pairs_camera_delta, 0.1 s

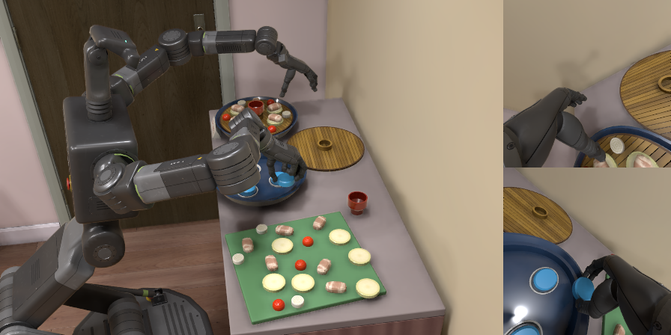R 96 26 1655, 5 82 58, 99 -12 8, 44, tips 15 18 124, 24 76 126, 7 77 125, -10 43 56, -22 42 51. L 160 -262 1984, 5 81 58, -95 22 -23, 96, tips 15 12 123, 21 -106 124, 4 -106 125, -13 -107 122, -28 -104 102. Base. Camera 1063, -5 -81 -58

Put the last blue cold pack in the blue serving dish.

R: position x=-34 y=-25 z=+38 rotation rx=+0.2 ry=-3.4 rz=-2.1 grip=-15 thumb thumb_x=+1 thumb_y=+12 thumb_z=-2 index index_x=+0 index_y=-6 index_z=-1 middle middle_x=+0 middle_y=-6 middle_z=-1 ring ring_x=+0 ring_y=+0 ring_z=+1 little little_x=+0 little_y=+0 little_z=+0 | L: position x=+0 y=+0 z=+1 | base forward=+0 left=+0 turn_left=+0.0
